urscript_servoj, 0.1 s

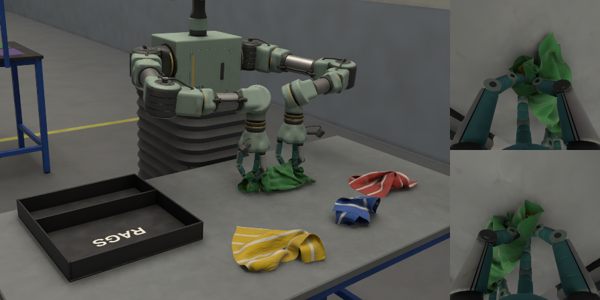R joints 87 25 -94 108 -128 104 50, 453 -76 37, 1 0 -100, -100 0 -1, 2, tips 0 -12 145, 9 3 144, -3 3 145. L joints 87 26 -95 109 -127 102 51, 451 77 37, 1 -1 -100, 100 0 1, 3, tips 0 12 144, 11 0 144, -1 -6 143. Torso joints 344. Base. Camera 1580 -1029 655, -75 56 -34, 59 81 4
servoj([1.5171, 0.4440, -1.6412, 1.8835, -2.2264, 1.8073, 0.8764]) # right
rq_move(252) # right
set_thumb([0.000, -0.012, 0.145]) # right
set_index([0.009, 0.003, 0.144]) # right
set_middle([-0.003, 0.003, 0.145]) # right
servoj([1.5233, 0.4528, -1.6502, 1.8940, -2.2119, 1.7877, 0.8929]) # left
rq_move(249) # left
set_thumb([0.000, 0.012, 0.144]) # left
set_index([0.011, 0.000, 0.144]) # left
set_middle([-0.001, -0.006, 0.143]) # left
set_torso([0.344])
set_base([0.000, 0.000, 0.0000])

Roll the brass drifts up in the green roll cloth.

servoj([1.5070, 0.4438, -1.6450, 1.8734, -2.2234, 1.8024, 0.8694]) # right
rq_move(220) # right
set_thumb([0.000, -0.020, 0.147]) # right
set_index([0.017, 0.010, 0.147]) # right
set_middle([-0.018, 0.010, 0.147]) # right
servoj([1.5106, 0.4493, -1.6573, 1.8855, -2.2145, 1.7821, 0.8918]) # left
rq_move(219) # left
set_thumb([0.000, 0.020, 0.147]) # left
set_index([0.017, -0.011, 0.147]) # left
set_middle([-0.018, -0.010, 0.147]) # left
set_base([0.000, 0.000, 0.0003])
